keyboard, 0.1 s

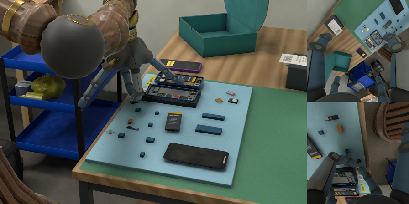R -50 599 1154, 10 99 3, -32 0 95, 11, tips 0 -16 163, 146 0 158, 0 15 163, -143 0 160. L 231 179 1305, 0 100 0, -22 0 -98, 195, tips 0 110 179, 110 0 179, 0 -110 179, -110 0 179. Camera 629, 0 47 88, 100 -1 0

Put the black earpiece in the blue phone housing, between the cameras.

R> f5
